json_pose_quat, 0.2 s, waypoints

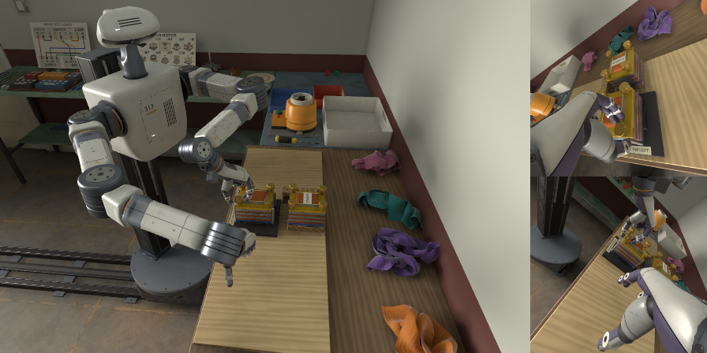R 628 -298 143, 0 1 -100, -41 91 1, 96, tips 15 -10 123, 24 103 125, 6 105 125, -10 40 66, -21 39 60. L 495 -84 133, 0 -1 -100, -63 -78 1, 35, tips 15 -22 124, 24 -71 125, 6 -72 125, -10 -40 66, -21 -39 60. Base. Camera 963 -698 807, -41 68 -61, 86 50 -2
{"right": {"position": [0.628, -0.298, 0.143], "rotation": [0.000, -0.208, 0.978, 0.003], "gripper": 0.096, "thumb": [0.015, -0.010, 0.123], "index": [0.024, 0.103, 0.125], "middle": [0.006, 0.105, 0.125], "ring": [-0.010, 0.040, 0.066], "little": [-0.021, 0.039, 0.060]}, "left": {"position": [0.495, -0.084, 0.133], "rotation": [0.003, 0.944, -0.331, 0.001], "gripper": 0.035, "thumb": [0.015, -0.022, 0.124], "index": [0.024, -0.071, 0.125], "middle": [0.006, -0.072, 0.125], "ring": [-0.010, -0.040, 0.066], "little": [-0.021, -0.039, 0.060]}, "base": [0.000, 0.000, 0.000]}

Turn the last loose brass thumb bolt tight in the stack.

{"right": {"position": [0.627, -0.298, 0.142], "index": [0.024, 0.104, 0.125], "middle": [0.006, 0.104, 0.125]}, "left": {"position": [0.495, -0.083, 0.133], "rotation": [0.003, 0.982, -0.186, -0.001], "gripper": 0.027, "thumb": [0.015, -0.026, 0.125], "index": [0.024, -0.067, 0.126], "middle": [0.006, -0.067, 0.125], "ring": [-0.010, -0.040, 0.065], "little": [-0.021, -0.039, 0.059]}}
